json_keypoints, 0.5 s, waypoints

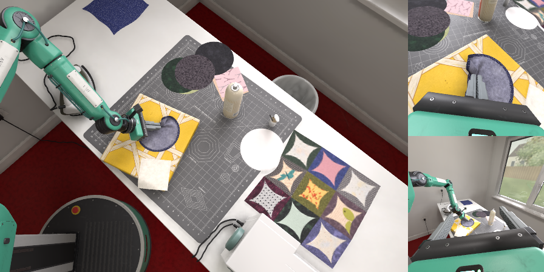R 598 -82 1273, -17 98 -7, 95 18 27, 110. L 436 480 793, 66 18 -73, 26 -97 0, 3. Camera 625 81 1863, 0 31 -95, 100 -3 -1
{"right": {"points": [617.8, -200.5, 1281.7, 536.5, -94.1, 1255.7, 659.5, -70.9, 1290.8]}, "left": {"points": [355.9, 458.8, 880.2, 438.4, 469.1, 793.1, 432.7, 490.9, 793.1]}}

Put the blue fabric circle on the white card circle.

{"right": {"points": [617.8, -200.3, 1281.9, 536.5, -93.8, 1255.8, 659.4, -70.6, 1291.1]}, "left": {"points": [365.2, 451.6, 989.8, 448.1, 460.3, 902.5, 441.4, 485.4, 902.5]}}
